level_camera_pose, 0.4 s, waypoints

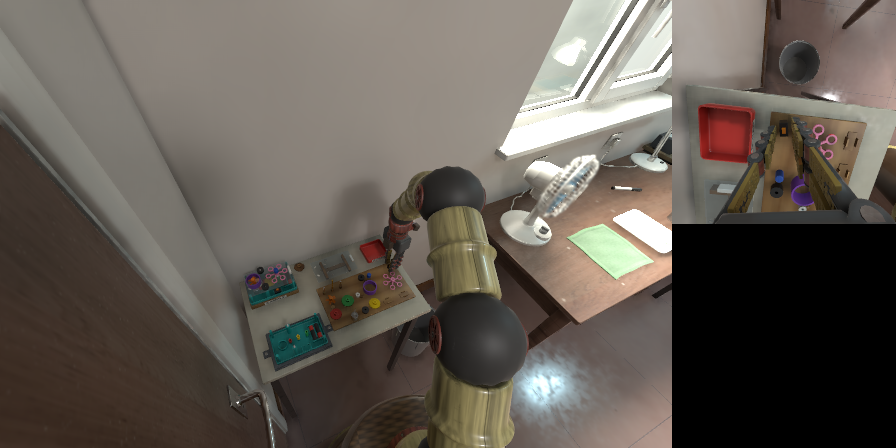R 211 936 644, 1 100 -1, 54 -1 -84, 25. Camera 976, 0 74 67, 100 0 0
R553734411501600499554499416025

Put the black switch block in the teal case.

R553734411501600499554499416000
